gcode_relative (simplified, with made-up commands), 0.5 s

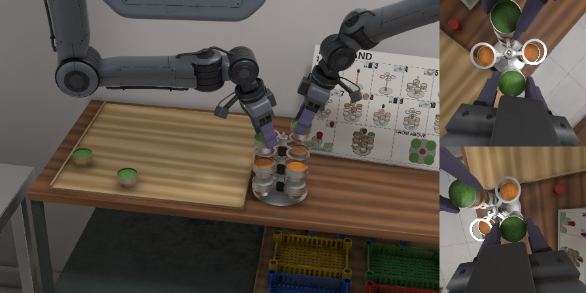R 210 -268 185, 4 34 -94, 99 -11 0, 52. L 140 -180 184, 14 -31 -94, -92 -39 -1, 52. Base. Camera -1400 -122 1057, 86 3 -51, 4 -100 2

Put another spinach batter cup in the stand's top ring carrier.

T1 G91 G1 X0.7 Y0.1 Z-19.3 A0.0 B0.0 C0.0 S50.2
T2 G91 G1 X0.7 Y-0.9 Z-19.5 A0.1 B0.5 C0.2 S50.3
